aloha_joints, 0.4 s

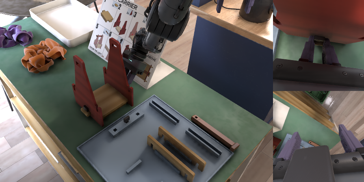R joints 24 -10 -45 81 35 -108 12, 461 58 1182, 0 0 -100, 0 -100 0, 94. L joints 15 14 -16 37 25 -80 -60, 330 466 905, -44 44 -79, 70 71 0, 23. Torso joints 771. Base. Camera -437 374 1628, 71 3 -70, 4 -100 0
[0.270, 0.251, -0.284, 0.654, 0.433, -1.392, -1.052, 0.24, 0.426, -0.182, -0.791, 1.409, 0.604, -1.889, 0.211, 1.00, 0.771, 0.000, 0.000, 0.000]

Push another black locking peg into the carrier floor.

[0.283, 0.245, -0.281, 0.622, 0.421, -1.372, -1.043, 0.00, 0.426, -0.181, -0.791, 1.409, 0.604, -1.890, 0.211, 1.00, 0.771, 0.000, 0.000, 0.000]
